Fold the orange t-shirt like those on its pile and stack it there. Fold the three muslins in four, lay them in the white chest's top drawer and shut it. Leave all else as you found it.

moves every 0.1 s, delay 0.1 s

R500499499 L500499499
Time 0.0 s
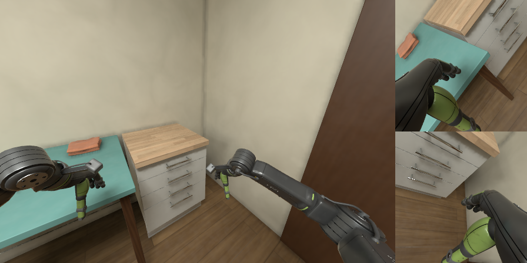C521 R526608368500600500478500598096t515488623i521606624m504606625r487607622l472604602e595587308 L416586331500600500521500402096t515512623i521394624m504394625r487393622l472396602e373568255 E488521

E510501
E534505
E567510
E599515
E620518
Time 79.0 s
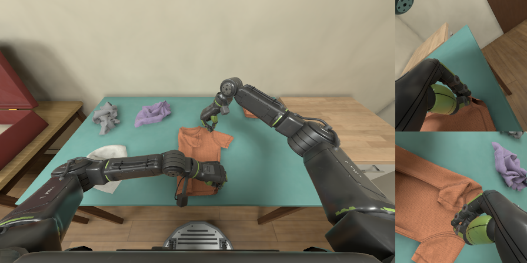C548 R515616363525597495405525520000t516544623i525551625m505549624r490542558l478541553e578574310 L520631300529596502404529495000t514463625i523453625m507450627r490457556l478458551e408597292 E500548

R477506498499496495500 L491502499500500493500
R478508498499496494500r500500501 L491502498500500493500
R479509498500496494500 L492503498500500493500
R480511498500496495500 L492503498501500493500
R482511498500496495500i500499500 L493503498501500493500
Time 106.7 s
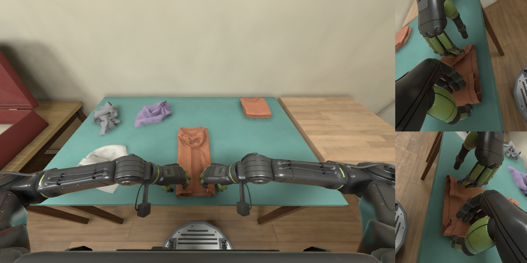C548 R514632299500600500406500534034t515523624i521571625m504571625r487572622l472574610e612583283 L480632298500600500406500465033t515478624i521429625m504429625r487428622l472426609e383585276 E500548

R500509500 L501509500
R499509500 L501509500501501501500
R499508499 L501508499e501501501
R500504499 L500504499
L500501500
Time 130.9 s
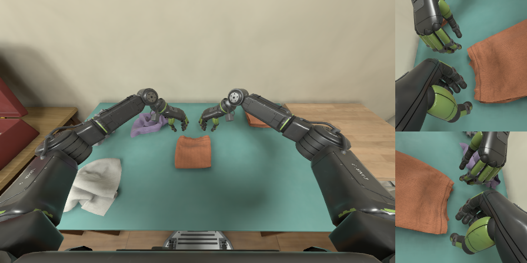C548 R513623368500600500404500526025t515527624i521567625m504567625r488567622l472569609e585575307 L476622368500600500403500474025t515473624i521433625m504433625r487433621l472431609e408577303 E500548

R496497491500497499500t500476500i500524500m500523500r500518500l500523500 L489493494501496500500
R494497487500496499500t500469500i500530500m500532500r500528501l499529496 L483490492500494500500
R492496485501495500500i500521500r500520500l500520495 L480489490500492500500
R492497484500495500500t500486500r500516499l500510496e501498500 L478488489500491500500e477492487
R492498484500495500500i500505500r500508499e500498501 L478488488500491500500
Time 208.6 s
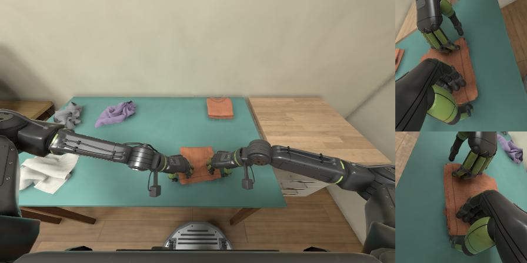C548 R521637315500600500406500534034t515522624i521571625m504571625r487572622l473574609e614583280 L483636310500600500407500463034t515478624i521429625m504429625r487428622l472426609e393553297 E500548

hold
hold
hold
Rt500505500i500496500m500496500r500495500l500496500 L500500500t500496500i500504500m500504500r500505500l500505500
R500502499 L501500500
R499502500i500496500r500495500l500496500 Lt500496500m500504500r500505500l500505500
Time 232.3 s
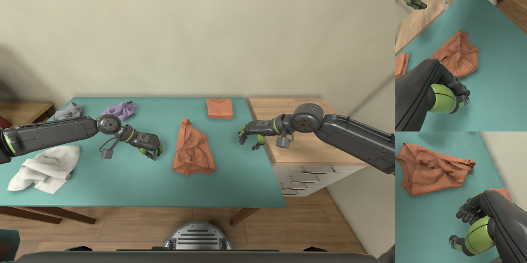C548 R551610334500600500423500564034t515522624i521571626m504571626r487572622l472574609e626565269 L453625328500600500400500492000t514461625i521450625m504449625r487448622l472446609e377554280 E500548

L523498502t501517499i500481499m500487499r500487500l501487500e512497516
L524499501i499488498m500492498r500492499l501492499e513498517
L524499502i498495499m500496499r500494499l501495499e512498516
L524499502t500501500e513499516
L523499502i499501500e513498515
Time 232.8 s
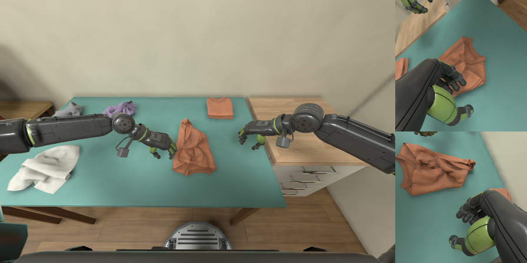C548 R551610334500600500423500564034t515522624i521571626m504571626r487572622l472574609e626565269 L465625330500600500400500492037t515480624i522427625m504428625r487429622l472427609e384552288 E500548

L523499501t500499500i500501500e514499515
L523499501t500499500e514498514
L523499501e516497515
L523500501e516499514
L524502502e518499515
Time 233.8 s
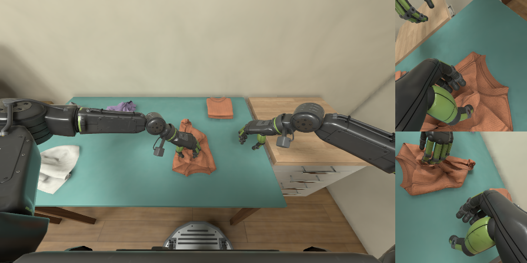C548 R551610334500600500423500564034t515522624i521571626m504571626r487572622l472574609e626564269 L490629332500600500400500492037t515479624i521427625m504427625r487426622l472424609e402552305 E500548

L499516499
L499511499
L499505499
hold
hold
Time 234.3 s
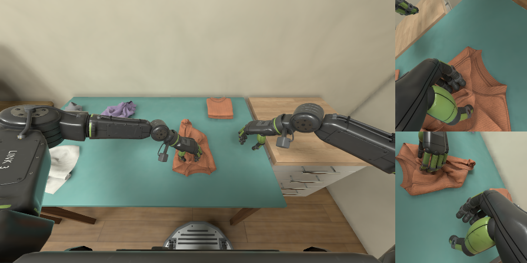C548 R551610334500600500423500564034t515522624i521571626m504571626r487572622l472574609e626565269 L491637332500600500400500492037t515479624i521427625m504427625r487426622l472424609e404557305 E500548

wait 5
Lt500495500i500505500m500505500r500505500l500506500
hold
Li500505500m500505500r500505500l500506500
Lt500496500i500505500m500505500r500505500l500505500
Lt500496500i500505500m500505500r500505500l500505500
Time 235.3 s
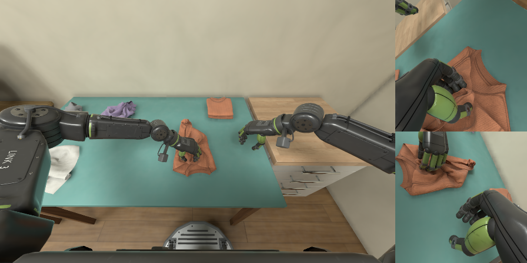C548 R551610334500600500423500564034t515522624i521571626m504571626r487572622l472574609e626565269 L491637332500600500400500492027t515475624i521433625m504432625r487432622l472431609e404557305 E500548

L499500499i500506500m500505500r500505500l500505500
Lt500496500i500506500m500506500r500505500l500505500
L499499499t500496500i500506500m500506500r500505500l500504500
Lt500495500i500506500m500506500r500505500l500504500
Lt500495500i500506500m500506500r500505500l500504500
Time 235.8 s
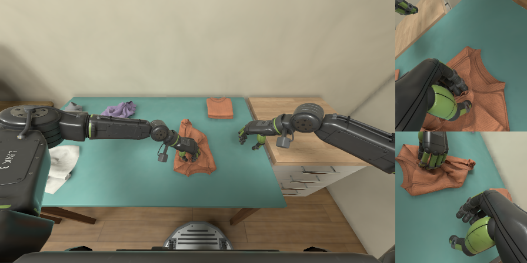C548 R551610334500600500423500564034t515522624i521571626m504571626r487572622l472574609e626565269 L490637332500600501400500492014t515470624i521441626m504441626r487439622l472438609e404557305 E500548

Lt500495500i500506500m500506500r500505500l500504500
Lt500495500i500507500m500506500r500505500l500504500
Lt500494500i500507499m500506500r500505500l500504500
Lt500493499i500507498m500506499r500505500l500504500
Lt500492499m500505499r500506500l500505500
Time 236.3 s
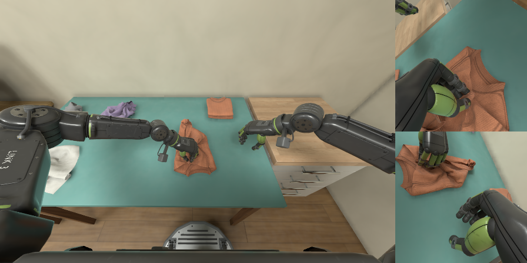C548 R551610334500600500423500564034t515522624i521571626m504571626r487572622l472574609e626565269 L491637332500600500400500492002t515466625i522448626m504449626r487447622l472444609e404557305 E500548

Lt501492498m500503499r500505500l501506500
Lt501486496i499507498m501504498
Lt502479493i498511496m501506497
Lt502478492i498513495
Lt502477492m500507496
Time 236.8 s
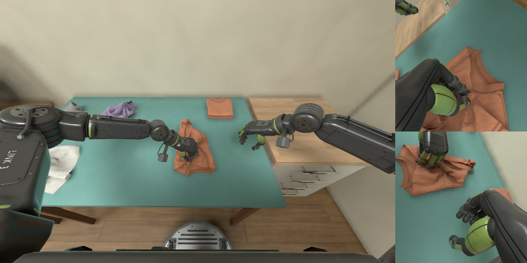C548 R551610334500600500423500564034t515522624i521571626m504571626r487572622l472574609e626565269 L490637332500600500400500492000t514465625i522450626m504451626r487453622l473451609e404557305 E500548

hold
hold
hold
Lm502506497
hold
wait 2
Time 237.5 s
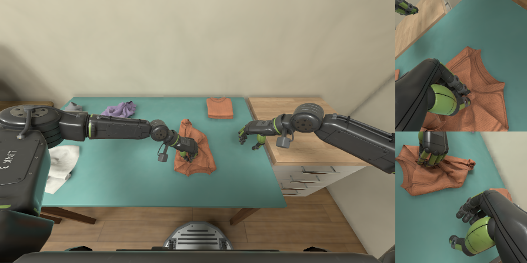C548 R551610334500600500423500564034t515522624i521571626m504571626r487572622l472574609e626565269 L490637332500600501400500492000t515464625i523450626m504451626r487453622l473451609e404557305 E500548

Lm500507497
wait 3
Lt502477492
hold
hold
L499497499i497512495
L498494499
L498490499
L497488499
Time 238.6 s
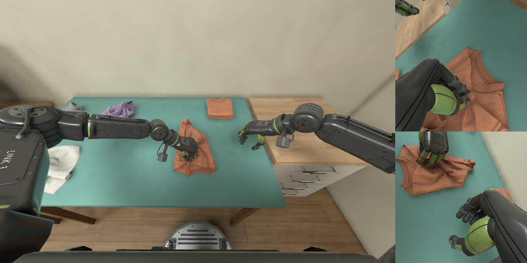C548 R551610334500600500423500564034t515522624i521571626m504571626r487572622l472574609e626565269 L490636332500600500400500492000t514464625i521449626m504451626r487453622l473451609e403556305 E500548

L497487498e497490499
L497487498499499500500
L498489499
L498493499
L498496499
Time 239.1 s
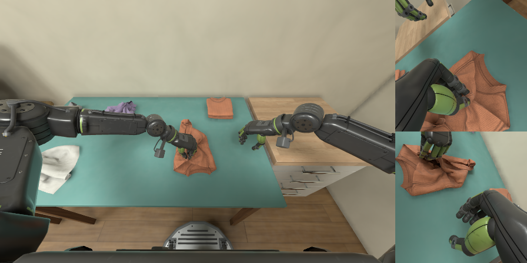C548 R551610334500600500423500564034t515522624i521571626m504571626r487572622l472574609e626565269 L489630332500600500400500491000t514464625i521449626m504451626r487453622l473451609e401552304 E500548

L499498499
hold
hold
R493499498500497500500t500498500i500501500m500502500r500501500l501502500 L496494499
R486500498500493500500 L492489498500501500500
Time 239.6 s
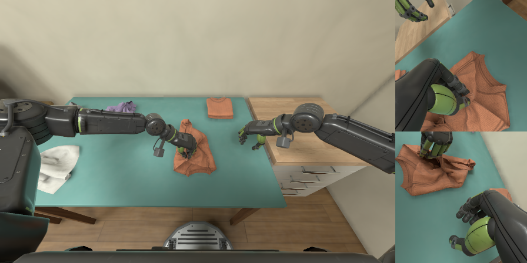C548 R551610334500600500423500564034t515522624i521571626m504571626r487572622l472574609e626565269 L489629332500600499400500491000t514464625i521449626m504451626r487453622l473451609e401552304 E500548

R480500497500490500500 L488484498
R476500497500488500500 L484483498
R474501497501487500500 L482485498
R474502497501488500500 L481488498
R474502497500489500500 L480492498
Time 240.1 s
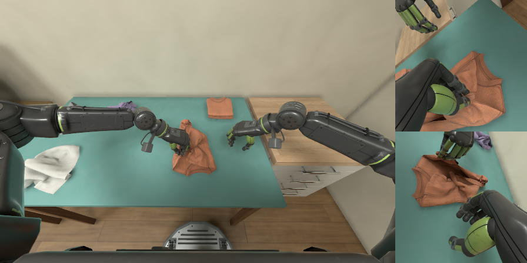C548 R539611333500600500411500546037t515521624i521572626m504573626r487573622l473576609e622568277 L481621331500600500400500492000t514464625i521449626m504451626r487453622l473451609e395549299 E500548

R474503497500489500500 L479495497
R474504498500489500500 L477497497e487498487
R475504498500490500500 L476497498
R475504498500491500500 L476497498
R476504498500492500500 L477498499
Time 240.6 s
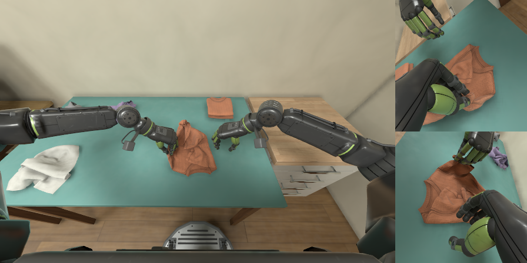C548 R525613332500600500404500527037t515521624i521572626m504573626r487573622l473576609e613572287 L469618330500600500400500492000t514464625i521449626m504451626r487453622l473451609e386548291 E500548

R476505498500493500500e484503515 L477500499
R477506499500494500500 L477502499
R478506499501494500500 L478507499
R479506498501494500500 L479511499
R479506497500495501500 L479514499
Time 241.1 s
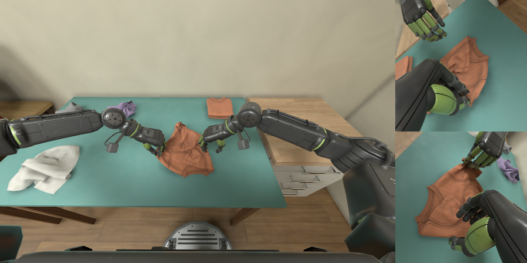C548 R514617332501600500401501516037t515521624i521572626m504573626r487573622l473576609e604575296 L458621330500600500400500492000t514464625i521449626m504451626r487453622l473451609e380551283 E500548

R481506498500496501500 L480517499
R485505499500497500500 L485514499
R490503499 L490509499
R496501499 L495505499501500501500
hold
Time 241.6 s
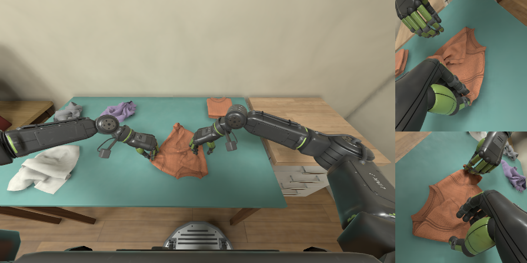C548 R504620331501600500400501509037t515521624i521572626m504573626r487573622l473576609e596578300 L448628330501600500400500492000t514464625i521449626m504451626r487453622l473451609e377555279 E500548

hold
hold
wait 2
L502498499
R502499499
hold
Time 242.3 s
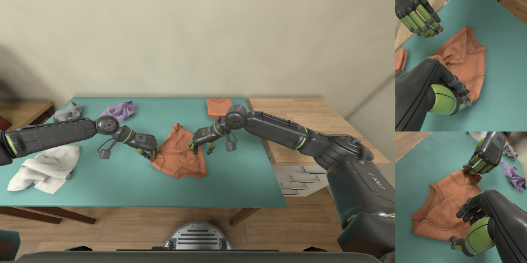C548 R504620332501600500400501509037t515521624i521572626m504573626r487573622l473576609e596578300 L448629330500600500400500492000t514464625i521449626m504451626r487453622l473451609e377555278 E500548

hold
L501499500
hold
R498499499 L501499499
R492500498
R486501498501502501500
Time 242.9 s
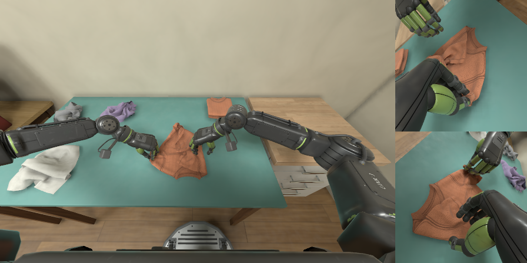C548 R504620331501600500400501509037t515521624i521572626m504573626r487573622l473576609e596578300 L448629331500600500400500492000t514464625i521449626m504451626r487453622l473451609e377555279 E500548

R481503498501504501500
R479504498500504500500
R479505498500504500500
R480507498500503500500
R481508498500503500500
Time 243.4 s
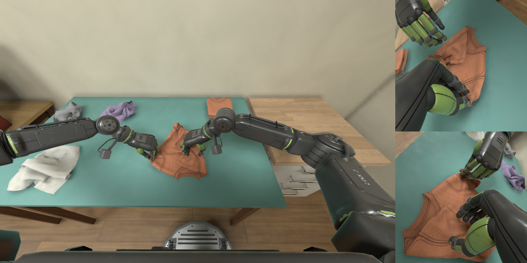C548 R494622331500600500401500515037t515521624i521572626m504573626r487573622l473576609e589580304 L448629331500600500400500492000t514464625i521449626m504451626r487453622l473451609e377555279 E500548

R481508498500503501500
R482509499501504501500e485503505
R482510499501504500500e484505504
R482512499501503500500e483508503
R487515499500502500500
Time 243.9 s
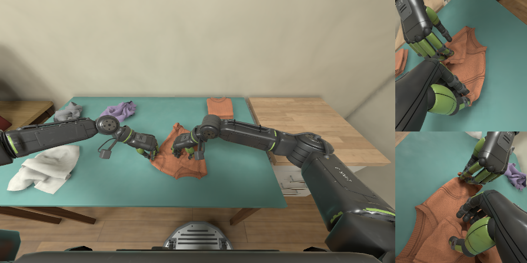C548 R483628331500600500402500521037t515521624i521572626m504573626r487573622l473576609e579583306 L448629330500600500400500492000t514464625i521449626m504451626r487453622l473451609e377555279 E500548

R494518499
R499517498
R501513499
R501508499
hold
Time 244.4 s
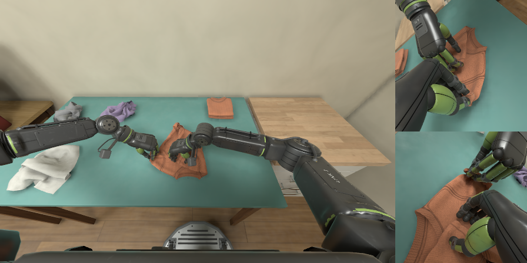C548 R479637331500600500403500523037t515521624i521572626m504573626r487573622l473576609e576588306 L448628330500600500400500492000t514464625i521449626m504451626r487453622l473451609e377555279 E500548

hold
hold
Rt500505500i500494500m500494500r500495500l500494500
hold
Rt500505500i500493500m500494500r500495500
Rt500504500i500493499m500494499r500495500l500495500
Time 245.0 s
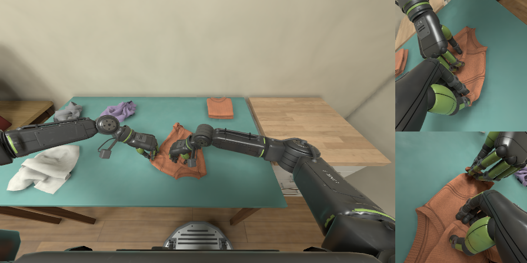C548 R479638331500600500403500523029t515524624i521567626m504568626r487569622l473570609e575588305 L448628331500600500400500492000t514464625i521449626m504451626r487453622l473451609e377555279 E500548

Rt500504500i500493500m500494500r500495500l500496500
Rt500504500i500494500m500495500r500495500l500496500
Rt500504500i500495500m500495500r500495500l500496500
Rt500505500i500494500m500494500r500495500l500496500
Rt500505500i500494500r500495500l500496500
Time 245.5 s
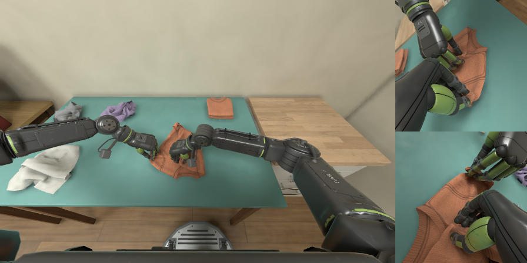C548 R479638331500600500403500523016t515529624i521558626m504560625r487562622l473564609e575588306 L448628331500600500400500492000t514464625i521449626m504451626r487453622l473451609e377555279 E500548

Rt500505500i500494500m500495500r500495500l500496500
Rt500505500i500493499m500494500r500495500l500496500
Rt500506500i500493499m500494500r500495500l500496500
Rt500506500i500494499m500494500r500494500l500496500
Rt500508499m500493499r500494500l500496500
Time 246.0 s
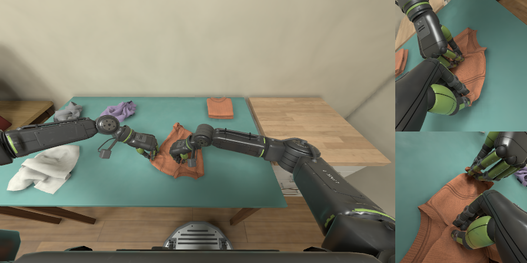C548 R479638331500600500403500523004t515533625i521551626m504553626r487554622l472558609e575588306 L448628331500600500400500492000t514464625i521449626m504451626r487453622l473451609e377555279 E500548

Rt500505499i500497499m500498499r500494500l500494500
Rt500512497i499493498m501496498l500492500
Rt501518494i499489496m501495497
Rt502522492i498487495m501494497
hold
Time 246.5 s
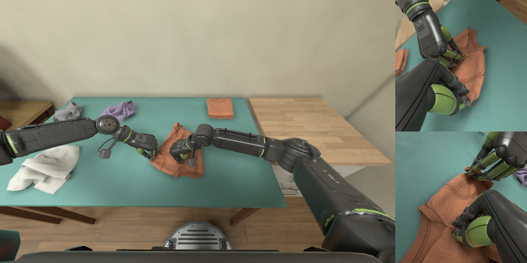C548 R479638331500600500403500523000t515535625i521550625m504550626r487547622l472549609e575588306 L448628331500600500400500492000t514464625i521449626m504451626r487453622l473451609e377555279 E500548

Rm501494497
Ri500488495
hold
hold
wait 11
R502497499
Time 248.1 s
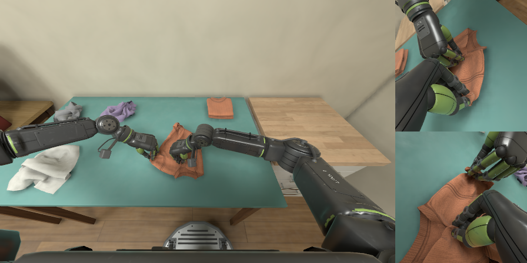C548 R479638331500600500403500523000t516536625i522550626m505550626r487547622l472549609e575588306 L448628331500600500400500492000t514464625i521449626m504451626r487453622l473451609e377555279 E500548

R503493499
R504490499
R505487499500499501500
R505486499
R505487499500499500500
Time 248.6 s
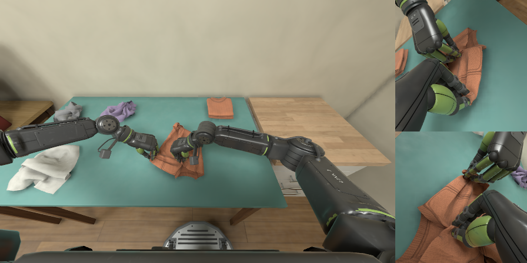C548 R481633331499600500403499523000t516536625i522550626m505550626r487547622l472549609e577587306 L448628330500600500400500492000t514464625i521449626m504451626r487453622l473451609e377555279 E500548

R504489499
R502492499500499500500
hold
R501498499
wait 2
R501500499
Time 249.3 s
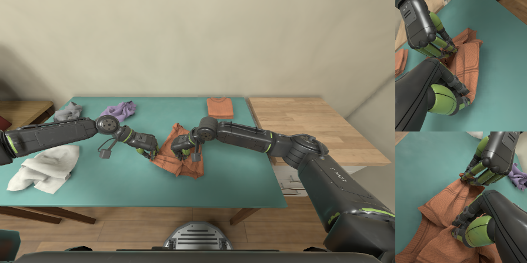C548 R482629330500600500402500521000t516536625i522550626m505550626r487547622l472549609e578584306 L448628330500600500400500492000t514464625i521449626m504451626r487453622l473451609e377555279 E500548

R501503500
R500507499
R499508499
R499508499
R499508499
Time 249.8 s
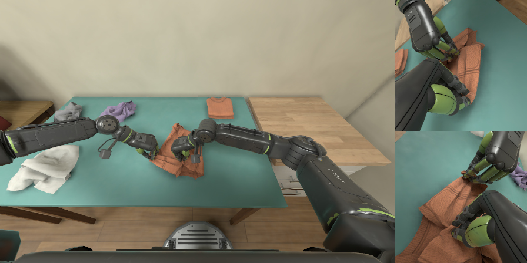C548 R481632331500600500402500521000t516536625i522550626m505550626r487547622l472549609e578586306 L448628330500600500400500492000t514464625i521449626m504451626r487453622l473451609e377555279 E500548

R499508499
hold
R501501499
R501499499
hold
hold
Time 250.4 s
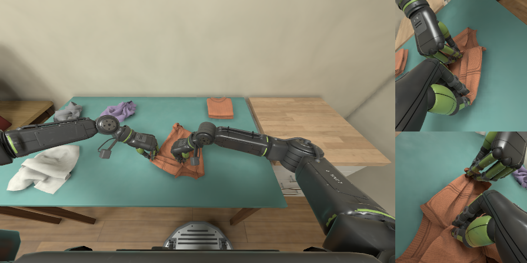C548 R481636331500600500402500521000t516536625i522550626m505550626r487547622l472549609e577587305 L448628331500600500400500492000t514464625i521449626m504451626r487453622l473451609e377555279 E500548

Rt501517494i498491497m500497498r500502500l500503501 L501500499
Rt500506497i499504500m499505499r500510501l499509501 L500502499
R501498499501499500500t499496499i499506499m499514501r500514500l499515501 L500503498499500500500
Rt500492500i500513500m500514500r500511500l500515500 L500503498e501498502
R500499499t500490501i500515500m500511500r501507499 L499503499
Rt500494500i500509500m500504499r500506500l501505499 L498502499
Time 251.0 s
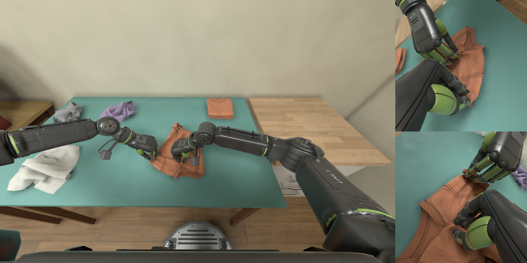C548 R481636331500600501402500520014t515532624i521559625m504563626r487560622l472564610e577587305 L448631330500600499400500492000t514464625i521449626m504451626r487453622l473451609e378555279 E500548

R500499499t500498500i500502500 L497502499
Rm500499500r500503500 L496501499
R500498499 L495501499
R500499499 L494501499
R499499499 L493501499
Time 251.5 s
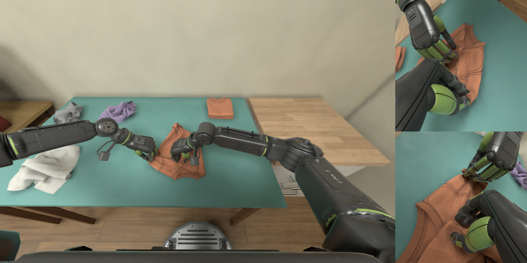C548 R480636331500600501402500520021t515529624i521565626m504565626r488565622l472567609e577587305 L445632330500600499400500492000t514464625i521449626m504451626r487453622l473451609e377556278 E500548

L492500499
R500499499 L493499499
L496499499
R500499499 L498499499
hold
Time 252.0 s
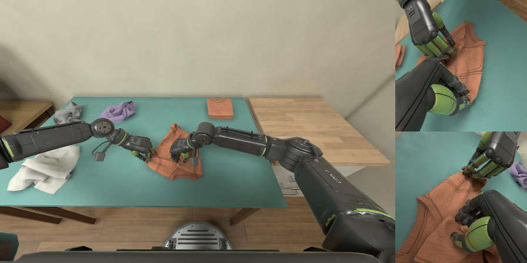C548 R480636331500600501402500520021t515529624i521565626m504564626r488565622l472567609e576587306 L442633330500600499400500492000t514464625i521449626m504451626r487453622l473451609e376556276 E500548

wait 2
R501500499
hold
R500501499499501499500
hold
R500500500
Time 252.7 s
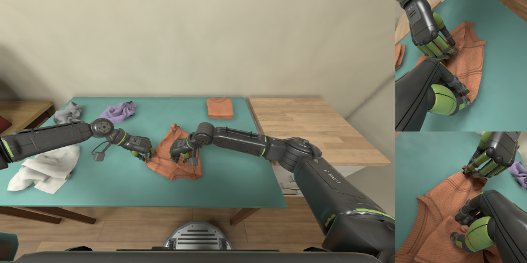C548 R479636331500600500402500521021t515529624i521565626m504564626r488565622l472567609e576588306 L442633330500600499400500492000t514464625i521449626m504451626r487453622l473451609e376557276 E500548

hold
R501499499
hold
Rt500505500i500494500m500494500r500495500l500495500
hold
Rt500505500i500493500m500494500r500495500l500495500
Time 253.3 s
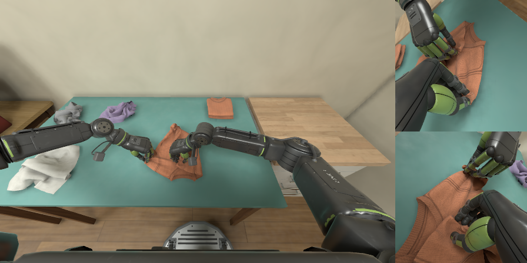C548 R479637331501600500402501521016t515531624i521562626m504562626r488563622l472565609e575588306 L442633330500600499400500492000t514464625i521449626m504451626r487453622l473451609e376556276 E500548

Rt500505500i500493500m500494500r500495500l500495500
Rt500504500i500493500m500494500r500495500l500495500
Rt500505500i500493499m500494499r500495500l500495500
Rt500505500i500492499m500494500r500495500l500495500
Rt499505500m500494500r500495500l500495500
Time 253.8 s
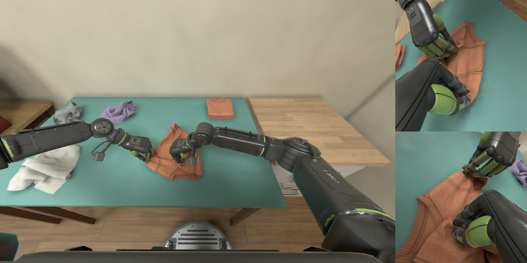C548 R479637331501600500402501521001t516537625i521552626m504553626r488555622l472557609e575588306 L442633330500600499400500492000t514464625i521449626m504451626r487453622l473451609e376557276 E500548

Rt499506500i500495499m500494500r500495500l501495500
Rt500508499r500494500l501495500
Rt500508498i499496499
Rt501515495i498492497m501495497l500497500
Rt502522492i498489496m501493496
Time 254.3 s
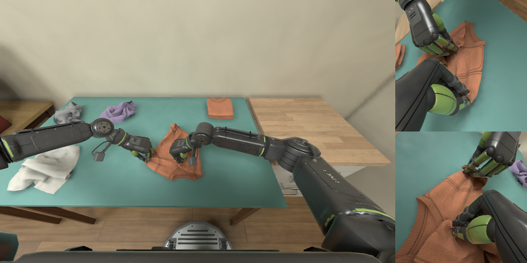C548 R479637331501600500402501521000t515538626i522551626m503549627r488548622l473550609e575588306 L442633330500600499400500492000t514464625i521449626m504451626r487453622l473451609e376557276 E500548

Rt502523491i498488495
hold
hold
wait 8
R502496499
R504493499
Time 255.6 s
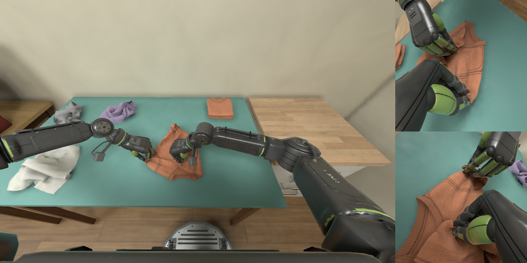C548 R479636331501600500402501521000t515539625i520551626m503549626r488547622l472549609e575588306 L442633330500600499400500492000t514464625i521449626m504451626r487453622l473451609e376557276 E500548

R505490499500500501500
R506488499
R506487499
R505488499
R504490499
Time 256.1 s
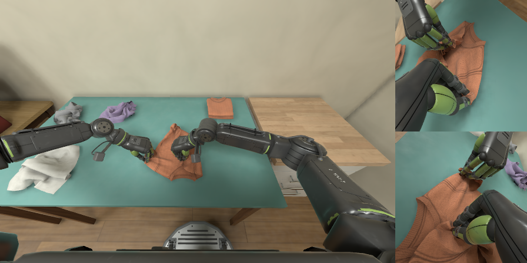C548 R481632331500600500402500521000t515539625i520551626m503549626r488547622l472549609e578586306 L442633330500600499400500492000t514464625i521449626m504451626r487453622l473451609e376557276 E500548

R504492499
hold
hold
hold
hold
R508494499501499501500 L501496500
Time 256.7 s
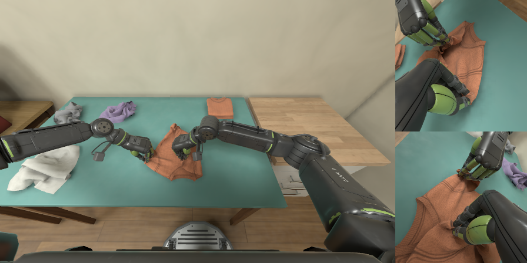C548 R483629331500600500402500521000t515539625i520551626m503549626r488547622l472549609e579584306 L442633330500600499400500492000t514464625i521449626m504451626r487453622l473451609e376557276 E500548

R516489499501498501500e514492498 L501492500
R524485499500497500500e520488497 L502488500
R529483499500497500500e523489494 L502486500501500500500
R531482500500497500500e525488492 L503485500
R531482500500497500500 L503484501
